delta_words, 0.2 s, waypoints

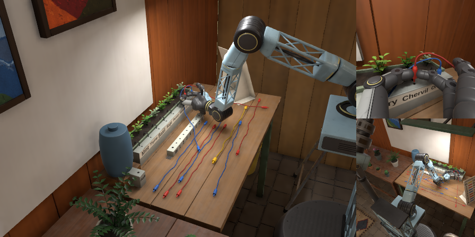R 13 843 1668, -64 2 76, 76 -1 64, 5, tips 0 -16 159, 30 99 174, 0 12 161, -30 99 175. Base. Camera 1750, -2 51 86, 100 3 0

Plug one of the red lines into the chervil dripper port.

R close 5t500516490i500497501m500477485r500497501 B500500500
